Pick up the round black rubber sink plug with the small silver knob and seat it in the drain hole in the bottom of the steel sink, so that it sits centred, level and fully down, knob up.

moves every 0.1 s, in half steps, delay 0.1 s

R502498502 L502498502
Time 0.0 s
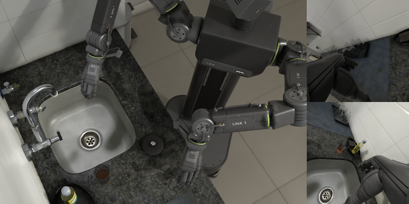C563 R467824427500600500472500404081t513490603i518589604m503590605r489590602l476588586e497731500 L546808344500600500527500596080t513510603i518411604m503410605r489410602l476412586e628752376

R506502501499498496500t500506501i500494501m500494500r500494500l500496502
R510506498496496490500t500511501i500489501m500488500r500488500l500491504
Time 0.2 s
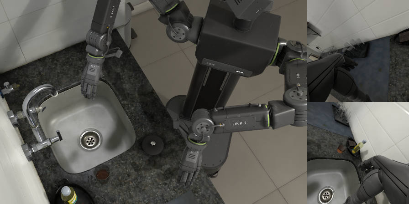C563 R467824427500600500472500404081t513490603i518589604m503589605r489590602l476588586e497731500 L546808344500600500528500596080t513510603i518411604m503410605r489410602l476412586e628752376

R519512495493492483500t500511501i500487501m500488500r500488500
R527520492490488475500t500512500i500489500m500488500r500489500l500495503
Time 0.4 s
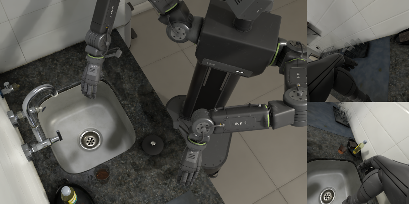C563 R468825427505600499474500403067t513499605i518578606m503579605r490579602l476580589e495734503 L546808344500600500528500596080t513510603i518411604m503410605r489410602l476412586e628752376

R536526486487484470500t500504500i500499500m500499500r500495500l501495502
R546534481484478466500t501517500i500493500m500496500r500494500l501493502
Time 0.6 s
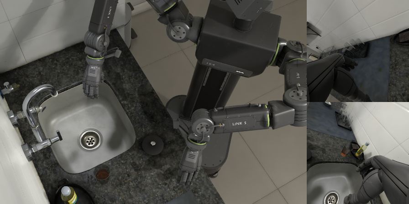C563 R470826426510599497477499403057t513504605i518573606m503575605r490575602l476579590e494737505 L546808344500600500528500596080t513510603i518411604m503410605r489410602l476412586e628752376

R556538473483472466500t500503500i500497500m500496500
R567542465481468469500t500509500i500496500m500496500
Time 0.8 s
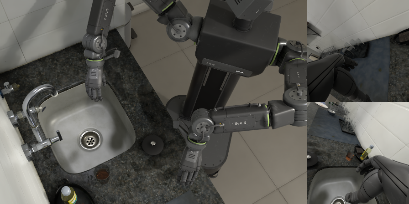C563 R474829424520598493482497402050t513511605i518572606m503574605r490572602l477574592e490745508 L546808344500600500528500596080t513510603i518411604m503410605r489410602l476412586e628752376

R577544459480464475500t501520496i500488499m500491499
R586546454481460483500t500497500i500500499m500499500
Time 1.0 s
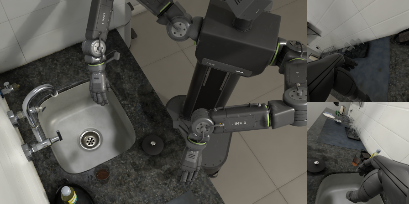C563 R481833420531595490493491401038t513518604i518567606m503570605r490570602l477572592e484757510 L546808344500600500528500596080t513510603i518411604m503410605r489410602l476412586e628752376

R591544449483456495500i500503500
R595542446485456504500e456570452
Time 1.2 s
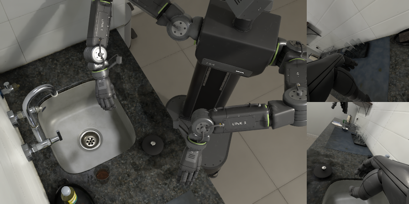C563 R486836417535593489502487401036t513518604i518566605m503568605r490570602l477572592e482761509 L546808344500600500528500596080t513510603i518411604m503410605r489410602l476412586e628752376

R595538446488456514500
R591534447491458520500
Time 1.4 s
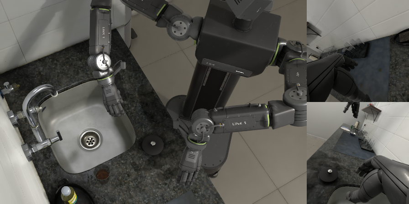C563 R495841412534594490518483403048t513509605i518570606m503570605r490570602l477572592e477769503 L546808344500600500527500596080t513510603i518411604m503410605r489410602l476412586e628752376

R587530448494458525500
R585528450496458527500
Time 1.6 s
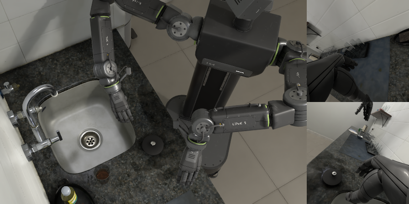C563 R502844407529595492530483406049t513509605i518570606m503570605r490570602l477572592e474772497 L546808344500600500527500596080t513510603i518411604m503410605r489410602l476412586e628752376

R581526451498460529500
R577528451501462530500
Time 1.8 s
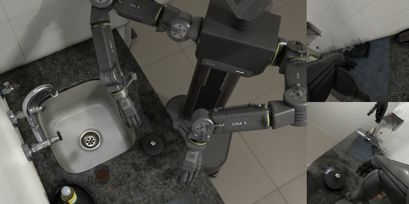C563 R507845404524597494540485409049t513509605i518570606m503570605r490570602l477572592e473775495 L546808344500600500527500596080t513510603i518411604m503410605r489410602l476412586e628752376

R571532452501462530500
R569538453503462530500
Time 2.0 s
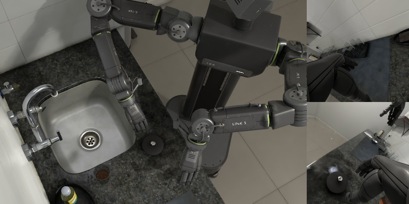C563 R513848401517599497551489414049t513509605i518570606m503570605r490570602l477572592e471783489 L546808344500600500527500596080t513510603i518411604m503410605r489410602l476412586e628752376

R564546455502460528500
R560558460504460526500
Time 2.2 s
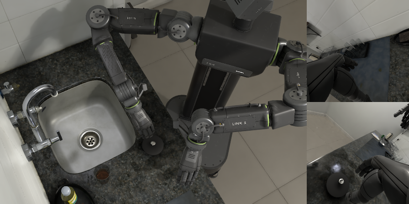C563 R519852396507600500563496422049t513509605i518570606m503570605r490570602l477572592e470798479 L546808344500600500527500596080t513510603i518411604m503410605r489410602l476412586e628752376

R548566470503462522500
R535568480503464516500
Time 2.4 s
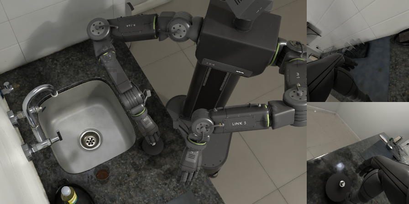C563 R522856393502600502569500428049t513509605i518570606m503570605r490570602l477572592e471802476 L546808344500600500527500596080t513510603i518411604m503410605r489410602l476412586e628752376

R521558491502470510500
R512546498501478506500
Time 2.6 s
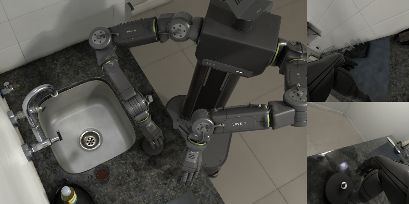C563 R525862392498600503576503435049t513509605i518570606m503570605r490570602l477572592e473809471 L546808343500600500527500596080t513510603i518411604m503410605r489410602l476412586e628752376

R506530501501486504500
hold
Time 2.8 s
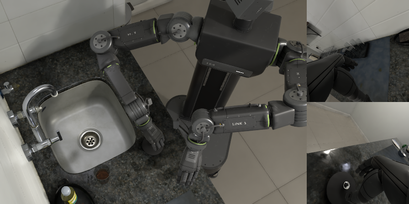C563 R525866391496600503580505440049t513509605i518570606m503570605r490570602l477572592e474812469 L546808344500600500527500596080t513510603i518411604m503410605r489410602l476412586e628752376

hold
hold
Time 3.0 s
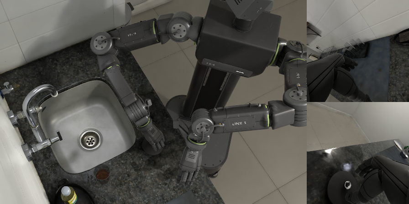C563 R525867391496600503581505441049t513509605i518570606m503570605r490570602l477572592e475813468 L546808344500600500528500596080t513510603i518411604m503410605r489410602l476412586e628752376

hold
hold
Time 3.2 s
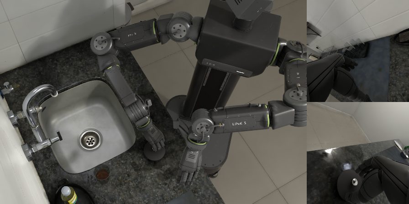C563 R525867391496600503581505441049t513509605i518570606m503570605r490570602l477572592e475813468 L546808344500600500528500596080t513510603i518411604m503410605r489410602l476412586e628752376

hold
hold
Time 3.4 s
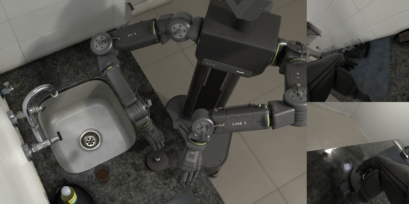C563 R525867391496600503581505441049t513509605i518570606m503570605r490570602l477572592e475813468 L546808344500600500527500596080t513510603i518411604m503410605r489410602l476412586e628752376

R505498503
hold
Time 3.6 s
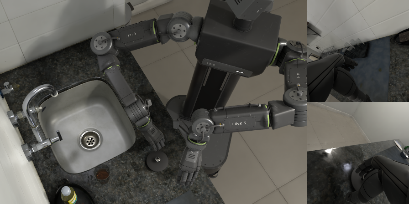C563 R525867391496600503581505441049t513509605i518570606m503570605r490570602l477572592e475813468 L546808344500600500527500596080t513510603i518411604m503410605r489410602l476412586e628752376

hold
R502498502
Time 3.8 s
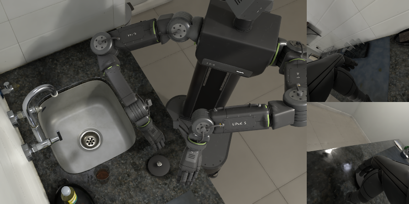C563 R526867392496600503581505441049t513509605i518570606m503570605r490570602l477572592e475813468 L546808344500600500528500596080t513510603i518411604m503410605r489410602l476412586e628752376

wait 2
R506494487
R512488472
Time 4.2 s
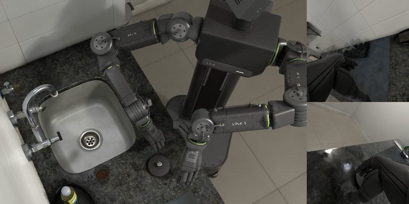C563 R525867391496600503581505441049t513509605i518570606m503570605r490570602l477572592e475813468 L546808344500600500528500596080t513510603i518411604m503410605r489410602l476412586e628752376

R517484453
R522480436500500500500
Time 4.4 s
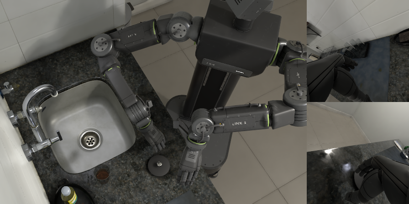C563 R526866389496600503581505441049t513509605i518570606m503570605r490570602l477572592e475814466 L546808344500600500528500596080t513510603i518411604m503410605r489410602l476412586e628752376

R526480421
R529482412
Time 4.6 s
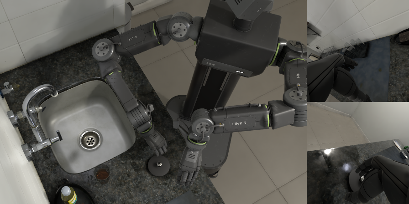C563 R528864382496600503581505441049t513509605i518570606m503570605r490570602l477572592e478817459 L546808344500600500527500596080t513510603i518411604m503410605r489410602l476412586e628752376

R526494421
R522508436
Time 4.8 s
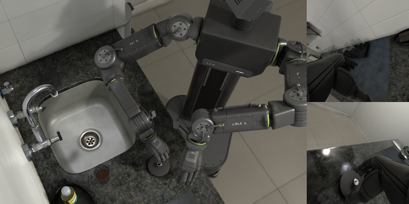C563 R530863376496600503581505441049t513509605i518570606m503570605r490570602l477572592e479819455 L546808344500600500527500596080t513510603i518411604m503410605r489410602l476412586e628752376

R516518459e520512460
R509520480
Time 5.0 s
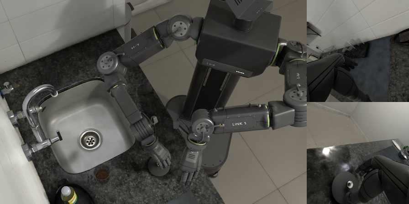C563 R531865370496600504581505441049t513509605i518570606m503570605r490570602l477572592e483821448 L546808343500600500527500596080t513510603i518411604m503410605r489410602l476412586e628752376

R505514493
R504508499
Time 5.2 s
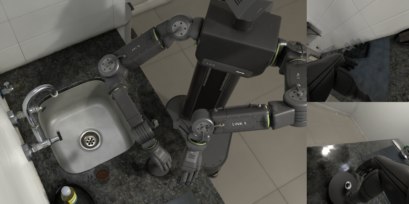C563 R532867369496600503581505441049t513509605i518570606m503570605r490570602l477572592e483821447 L546808344500600500528500596080t513510603i518411604m503410605r489410602l476412586e628752376

hold
hold
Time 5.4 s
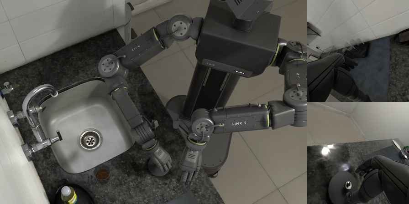C563 R532867369496600503581505441049t513509605i518570606m503570605r490570602l477572592e483821447 L546808344500600500528500596080t513510603i518411604m503410605r489410602l476412586e628752376

hold
hold
R502514502t500504500i500496500m500495500r500495500l500495500
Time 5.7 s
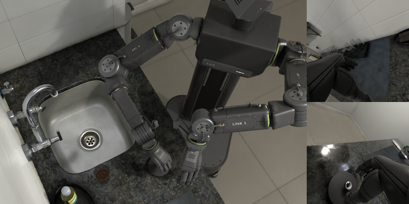C563 R532867369496600503581505441049t513509605i518570606m503570605r490570602l477572592e483821447 L546808344500600500528500596080t513510603i518411604m503410605r489410602l476412586e628752376

R502530500
R502542500t500504500i500496500m500495500r500495500l500496500
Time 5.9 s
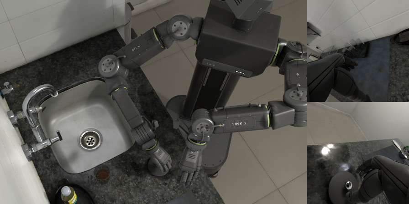C563 R532868369496600503581505441045t513510605i518568606m503568605r490568602l477569592e483822447 L546808344500600500527500596080t513510603i518411604m503410605r489410602l476412586e628752376

R502546500t500504500i500495500m500495500r500495500l500496500
R502542500t500504500i500495500m500495500r500495500l500496500
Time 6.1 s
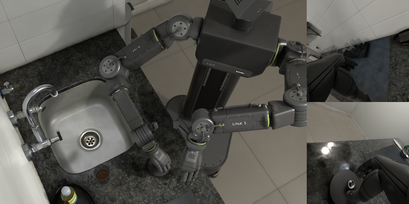C563 R532872369496600503581505441040t513513605i518566606m503565605r490565602l477567592e484823447 L546808344500600500528500596080t513510603i518411604m503410605r489410602l476412586e628752376

R504538501t500504500i500494500m500495500r500495500l500496500
R504528501t500505500i500494500m500495500r500495500l500496500
